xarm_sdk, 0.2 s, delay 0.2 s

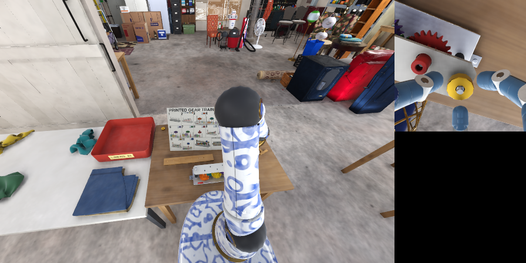R 358 -161 125, 0 -1 -100, -15 -99 1, 40, tips 0 -28 147, 24 14 147, -24 14 147. Base. Camera 19 142 779, 68 -8 -73, -11 -99 0
arm.set_servo_cartesian([357.8, -160.5, 125.5, 179.3, 0.0, -8.8])
arm.set_gripper_position(240)
arm.move_thumb(0.0, -28.5, 146.6)
arm.move_index(24.3, 14.0, 147.0)
arm.move_middle(-23.9, 13.8, 146.6)
base.move(0.0, 0.0, 0.0)

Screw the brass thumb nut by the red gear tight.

arm.set_servo_cartesian([358.9, -160.6, 125.3, 179.2, 0.0, 43.5])
arm.set_gripper_position(239)
arm.move_thumb(0.0, -29.1, 146.9)
arm.move_index(23.6, 14.2, 146.9)
arm.move_middle(-24.0, 13.9, 146.6)
base.move(0.0, 0.1, 0.0)
